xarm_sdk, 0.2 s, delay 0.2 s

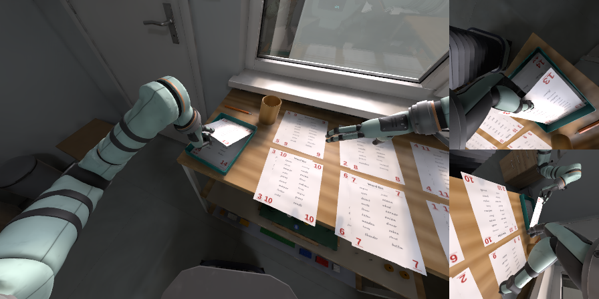R 528 -297 129, 37 -1 -93, 4 100 0, 81, tips 13 -19 98, 18 98 100, 3 98 100. L 550 94 106, 74 -43 -52, 54 -7 84, 0, tips 13 -33 105, 14 -44 106, 6 -37 58. Base. Head 6 36. Camera 235 8 452, 59 9 -80, 10 -99 -3
right.set_servo_cartesian([528.0, -296.7, 128.8, -180.0, 21.8, 177.8])
right.set_gripper_position(850)
right.move_thumb(12.6, -18.9, 98.3)
right.move_index(17.5, 97.7, 99.6)
right.move_middle(3.3, 98.1, 100.1)
left.set_servo_cartesian([549.7, 93.8, 106.1, 121.6, 10.5, 66.0])
left.set_gripper_position(0)
left.move_thumb(12.8, -32.9, 105.4)
left.move_index(14.5, -44.3, 105.9)
left.move_middle(5.7, -37.0, 57.7)
base.move(0.0, 0.0, 0.0)
head.move(6.1, 36.0)

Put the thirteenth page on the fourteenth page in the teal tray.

right.set_servo_cartesian([528.2, -296.8, 128.7, -180.0, 21.7, 177.8])
right.move_thumb(13.0, -18.9, 99.0)
right.move_index(17.4, 96.9, 100.1)
right.move_middle(3.4, 98.2, 100.0)
left.set_servo_cartesian([536.4, 101.1, 60.4, 122.2, 10.1, 66.1])
left.set_gripper_position(1)
left.move_thumb(12.7, -41.3, 102.8)
left.move_index(14.8, -37.2, 103.4)
left.move_middle(5.7, -37.0, 57.6)
base.move(0.0, -0.1, 0.0)
